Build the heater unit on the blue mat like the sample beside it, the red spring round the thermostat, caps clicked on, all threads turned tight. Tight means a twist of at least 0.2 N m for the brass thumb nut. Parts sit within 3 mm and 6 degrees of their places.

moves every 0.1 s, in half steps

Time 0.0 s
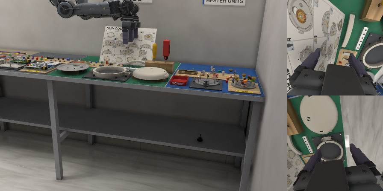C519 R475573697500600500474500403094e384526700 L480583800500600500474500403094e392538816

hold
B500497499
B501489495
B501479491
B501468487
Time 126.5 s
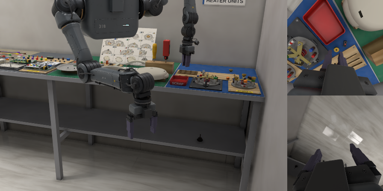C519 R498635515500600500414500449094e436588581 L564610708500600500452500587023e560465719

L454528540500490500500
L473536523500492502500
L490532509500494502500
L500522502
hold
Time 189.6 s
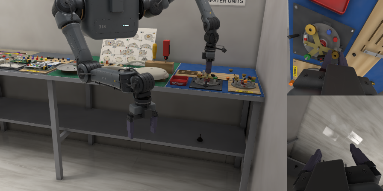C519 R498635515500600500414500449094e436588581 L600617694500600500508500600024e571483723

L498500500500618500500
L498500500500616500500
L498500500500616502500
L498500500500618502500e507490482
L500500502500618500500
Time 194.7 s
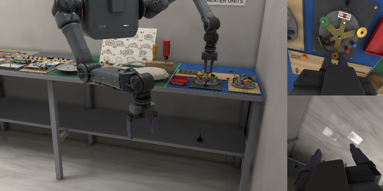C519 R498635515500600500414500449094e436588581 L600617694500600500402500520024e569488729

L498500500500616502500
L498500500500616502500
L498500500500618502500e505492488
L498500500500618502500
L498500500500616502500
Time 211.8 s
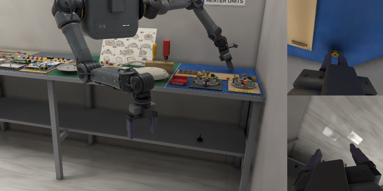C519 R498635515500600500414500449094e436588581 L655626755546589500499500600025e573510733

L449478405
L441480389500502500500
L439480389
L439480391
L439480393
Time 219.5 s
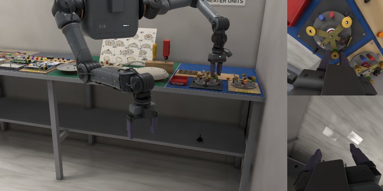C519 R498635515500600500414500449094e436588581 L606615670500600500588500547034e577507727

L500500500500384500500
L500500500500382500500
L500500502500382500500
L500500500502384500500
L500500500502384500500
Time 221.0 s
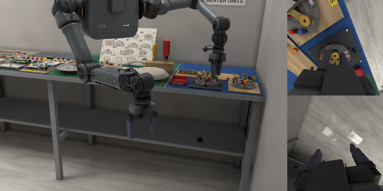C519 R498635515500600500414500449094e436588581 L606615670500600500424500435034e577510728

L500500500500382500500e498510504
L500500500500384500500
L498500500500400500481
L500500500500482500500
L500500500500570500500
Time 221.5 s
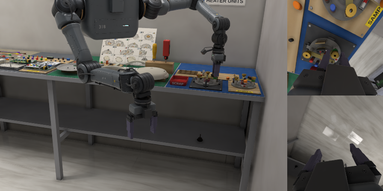C519 R498635515500600500414500449094e436589581 L606615670500600500493500400034e577511728

L500500500500610500500
L500500500500618500500
L500500500500618500500
L500500500500616500500
L500500498500616500500e502504498
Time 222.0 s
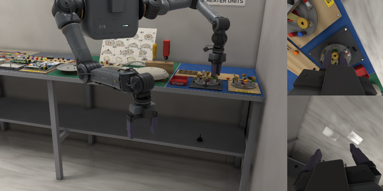C519 R498635515500600500414500449094e436589581 L606615670500600500408500460025e577509728

L500500498500618500500
L500500498500618502500
L500500500500616502500
L500500500500616500500
L500500500500618500500
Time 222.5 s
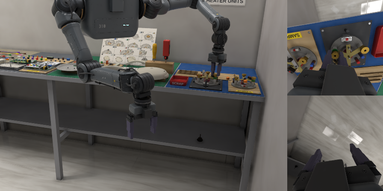C519 R498635515500600500414500449094e436588581 L606615670500600500424500565025e577509727

L500500500500618502500
L500500500500618500500e500502498
L500500500500616500500
L500500500500616500500
L500500500500618500500
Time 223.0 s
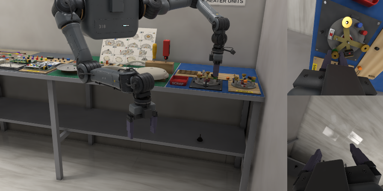C519 R498635515500600500414500449094e436588581 L606615670501600500525500597025e577508727

L500500500500618500500
L500500500500616500500
L500500500500616500500e500502500
L500500500500618500500
L500500500500618502500
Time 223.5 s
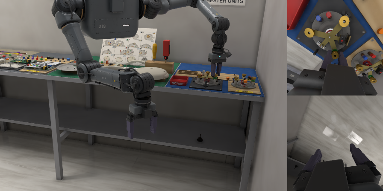C519 R498635515500600500414500449094e436588581 L606615670501600499598499519025e577507727

L500500500500618502500
L500500500500616500510
L500500500500616500508
L500500500500610500500
L500500500500568500500
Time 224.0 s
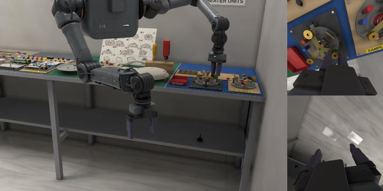C519 R498635515500600500414500449094e436588581 L606615670500600499569499428025e577505726

hold
L500500500500504500500
hold
hold
hold
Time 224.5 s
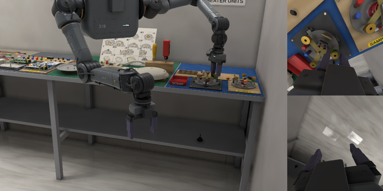C519 R498635515500600500414500449094e436588581 L606615670500600499553499415033e578505726

L500500500500450500500
L500500500500400500500e500514502
L500500500500384500500
L500500500500384500500
L500500500500382500500
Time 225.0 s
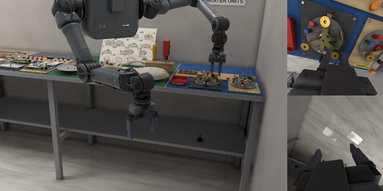C519 R498635515500600500414500449094e436588581 L606615670500600500600500492033e577506726

L500500500500382500500
L500500500500384500500
L500500500500384500500
L500500500500382500500
L500500500502382500500
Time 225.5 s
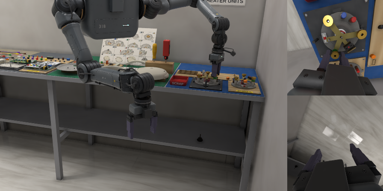C519 R498635515500600500414500449094e436588581 L606615670500600500550500587033e577507727

L500500500502382500500e500510504
L500500500500384498500
L500500500500384498500
L500500500500384500500
L500500500500382500500
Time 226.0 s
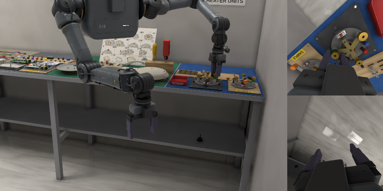C519 R498635515500600500414500449094e436588581 L606615670500600500444500583033e577509727

L500500500500382500500
L500500500500384500500
L500500500500384500500e498510506
L500500500500384500500
L500500498500382500500
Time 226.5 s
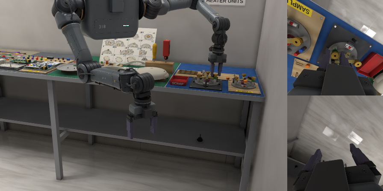C519 R498635515500600500414500449094e436588581 L606615670500600500401500485033e577510728

L500500500500382500500
L500500500500384500500
L500500500500384500500
L500500500500384500500
L500500500500382500500
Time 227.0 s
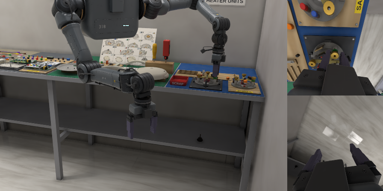C519 R498635515500600500414500449094e436588581 L606615670500600500470500405033e577511728

L500500500500398500481
L500500500500482500500
L500500500500570500500
L500500500500610500500e500504502
L498500500500616500500
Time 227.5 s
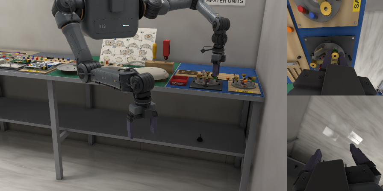C519 R498635515500600500414500449094e436588581 L606615670500600500444500417025e577511728

L500500500500618500500
L500500500500618502500
L500500500500618500500
L500500500500618500500
L500500500500616500500
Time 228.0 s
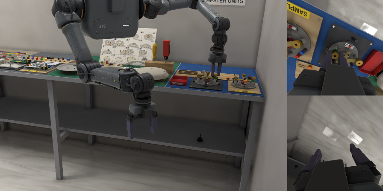C519 R498635515500600500414500449094e436588581 L606615670500600500401500515025e577510727

L500500500500616500500
L500500500500618502500
L500500500500618502500e500502500
L500500500500616500500
L500500500500618500500
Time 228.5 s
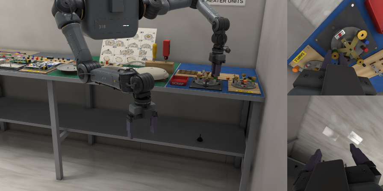C519 R498635515500600500414500449094e436589581 L606615670500600500470500595025e577509727

L500500500500618500500
L500500500500616500500
L500500500500616500500
L500500500500618500500e500502500
L500500500500618500500
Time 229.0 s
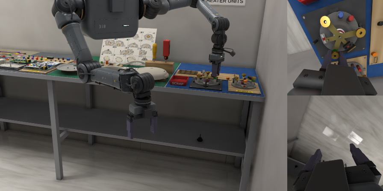C519 R498635515500600500414500449094e436588581 L606615670501600500573500568025e577508727

L500500500500618500500
L500500500500616500500
L500500498500616500500
L500500498500618500500
L500500498500618500510
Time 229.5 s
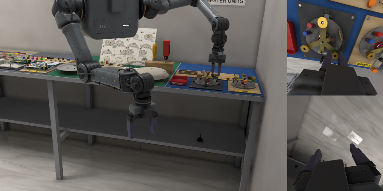C519 R498635515500600500414500449094e436588581 L606615670500600499597499475025e577506726

L500500500500618500509e500502500
L500500500500600500500
L500500500502518500500
L500500500502430500500
L500500498500390500500
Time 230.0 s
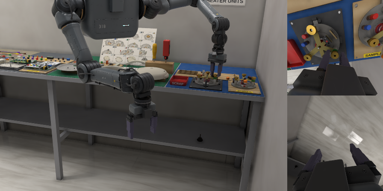C519 R498635515500600500414500449094e436588581 L606615670500600500580500440034e578506726

L500500500500382500500
L500500502500382500500
L500500500500384500500
L500500500500384498500
L500500500500382498500
